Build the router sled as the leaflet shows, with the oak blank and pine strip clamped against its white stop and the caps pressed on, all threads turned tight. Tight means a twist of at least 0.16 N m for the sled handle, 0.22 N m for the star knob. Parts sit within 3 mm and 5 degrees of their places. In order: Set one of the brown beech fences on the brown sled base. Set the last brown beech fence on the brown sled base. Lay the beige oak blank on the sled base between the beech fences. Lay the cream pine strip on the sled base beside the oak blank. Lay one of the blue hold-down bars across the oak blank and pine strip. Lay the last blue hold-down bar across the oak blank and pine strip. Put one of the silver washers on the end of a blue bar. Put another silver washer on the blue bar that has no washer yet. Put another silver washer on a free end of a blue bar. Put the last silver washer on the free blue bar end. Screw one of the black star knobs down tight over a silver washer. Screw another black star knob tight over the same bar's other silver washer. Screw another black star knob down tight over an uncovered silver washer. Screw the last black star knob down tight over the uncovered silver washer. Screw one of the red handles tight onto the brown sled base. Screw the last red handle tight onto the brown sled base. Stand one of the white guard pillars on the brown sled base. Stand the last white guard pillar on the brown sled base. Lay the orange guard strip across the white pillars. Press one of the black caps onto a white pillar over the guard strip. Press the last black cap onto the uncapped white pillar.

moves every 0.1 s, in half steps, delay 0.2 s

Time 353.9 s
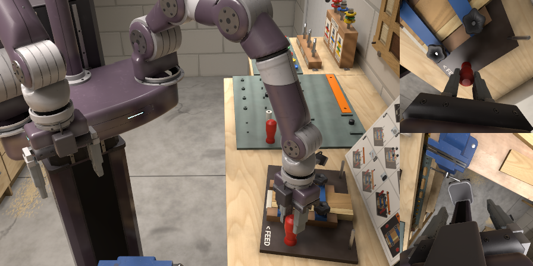C533 R434621398499600501416500445094e401514433 L544677420499600501534501406032e518561447

L498502501500592500500
L498502501500572500500
L498502501500542500500
hold
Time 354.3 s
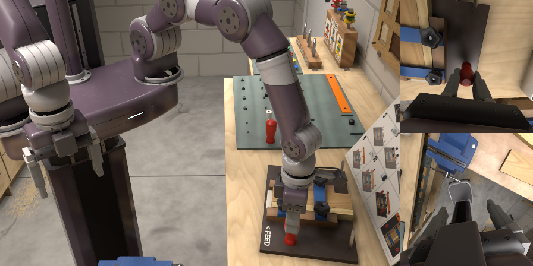C533 R434621398499600501416500446094e401514433 L544677420499600501460500408032e518561447

hold
hold
L498502501500500500517
hold
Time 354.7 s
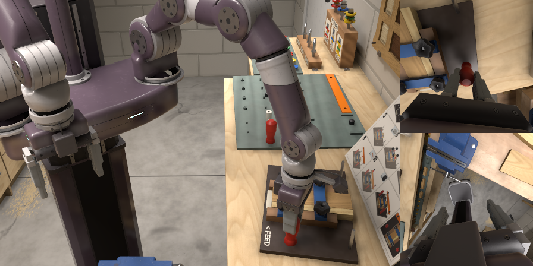C533 R434621398499600501416500445094e401514433 L544677420499600501449500414032e518561447

hold
hold
L497496504499484498500
L497496504499458498500
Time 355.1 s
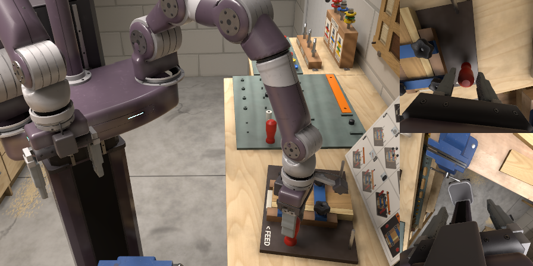C533 R435621398499600501416500446094e401514433 L544677420499600501449500414049e518561447

L498496501500432500500
L500496500500410500500
L498498501500398500500
L498498501500394500500
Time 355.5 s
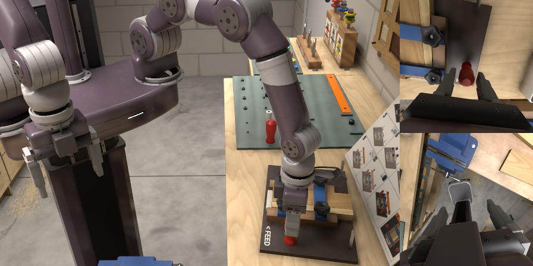C533 R434621398499600501416500445094e401514433 L544677420500600501495501400049e518561447

L498498501500394500500
L498498501500394500500
L498498501500394500500
L498498501500392500500
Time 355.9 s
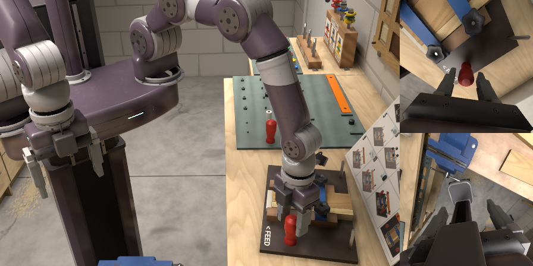C533 R434621398499600501416500445094e401514433 L544677420499600501568501427049e518561447

L498498501500392500500
Re502502499 L498498501500394500500e504496495
L498498501499402498500
L498500501499420498500
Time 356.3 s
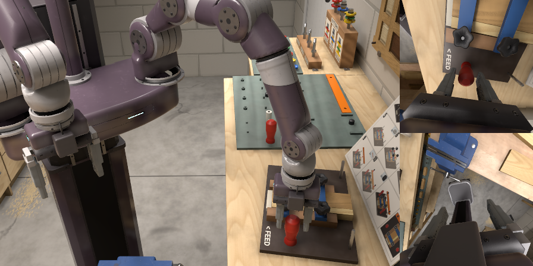C533 R434621398499600501416500445094e400514433 L544677420499600501600501500049e518560447

L498498501500448500500
L498498501500476500500
L498498501500494500460
L498498501500500500460
